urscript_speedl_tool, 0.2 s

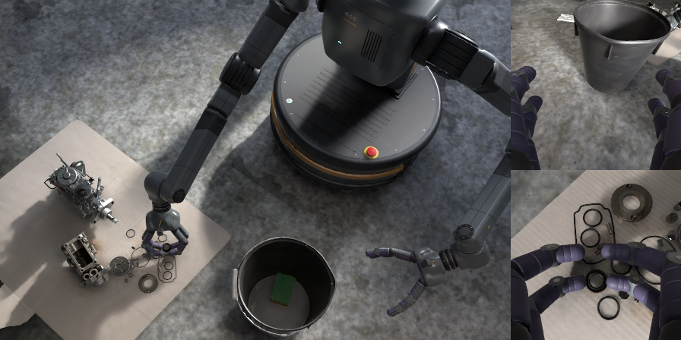R -248 1800 626, 3 82 -58, -100 0 -5, 18, tips 22 -21 154, 22 16 154, -22 22 156, -22 -22 156. L 418 1557 459, -87 45 -21, -27 -7 96, 151, tips 22 88 176, 22 -88 176, -22 -88 176, -22 88 176. Camera 1823, 3 88 47, 100 -3 0

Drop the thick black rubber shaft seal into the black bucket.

speedl(in_tool([0.035, -0.004, -0.048, 0.00, 0.00, 0.00]), a=5) # right
rq_move(231) # right
set_thumb([0.000, 0.009, 0.000]) # right
set_index([0.000, -0.007, -0.005]) # right
set_middle([0.000, -0.005, -0.002]) # right
set_ring([0.000, 0.006, -0.003]) # right
speedl(in_tool([0.000, 0.000, 0.000, 0.00, 0.00, 0.00]), a=5) # left
rq_move(0) # left
set_thumb([0.000, 0.000, 0.000]) # left
set_index([0.000, 0.000, 0.000]) # left
set_middle([0.000, 0.000, 0.000]) # left
set_ring([0.000, 0.000, 0.000]) # left
